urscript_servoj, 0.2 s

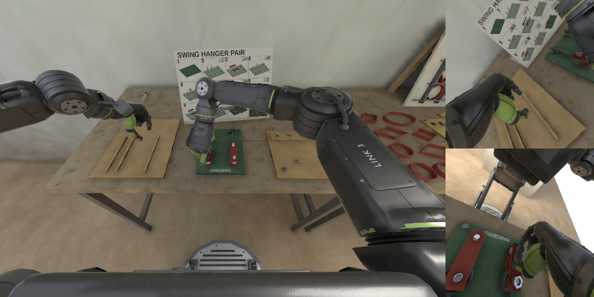R joints 93 1 -99 63 132 -92 -105, 413 57 39, 1 1 -100, -96 26 -1, 5, tips 17 32 107, 18 60 108, 7 44 65, -10 42 57, -22 41 52. L joints 126 68 -121 119 79 -56 40, 466 267 113, 0 0 -100, -97 26 0, 22, tips 15 -21 124, 15 -72 125, 7 -44 74, -10 -40 66, -21 -39 59. Torso joints 329. Base. Head 0 50. Camera 99 2 463, 64 0 -77, 0 -100 0
servoj([1.6211, 0.0183, -1.7349, 1.1034, 2.3105, -1.5988, -1.8361]) # right
rq_move(241) # right
set_thumb([0.017, 0.032, 0.107]) # right
set_index([0.018, 0.060, 0.108]) # right
set_middle([0.007, 0.044, 0.065]) # right
set_ring([-0.010, 0.042, 0.057]) # right
set_little([-0.022, 0.041, 0.052]) # right
servoj([2.1918, 1.1933, -2.1121, 2.0853, 1.3810, -0.9771, 0.6990]) # left
rq_move(198) # left
set_thumb([0.015, -0.021, 0.124]) # left
set_index([0.015, -0.072, 0.125]) # left
set_middle([0.007, -0.044, 0.074]) # left
set_ring([-0.010, -0.040, 0.066]) # left
set_little([-0.021, -0.039, 0.059]) # left
set_torso([0.329])
set_base([0.000, 0.000, 0.0000])
set_head([-0.0008, 0.8708])

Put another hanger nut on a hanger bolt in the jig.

servoj([1.6229, 0.0532, -1.7304, 1.1517, 2.3086, -1.5380, -1.7551]) # right
rq_move(255) # right
set_thumb([0.017, 0.034, 0.106]) # right
set_index([0.019, 0.055, 0.105]) # right
set_ring([-0.010, 0.041, 0.058]) # right
set_little([-0.021, 0.041, 0.052]) # right
rq_move(199) # left
set_base([0.000, 0.000, 0.0001])
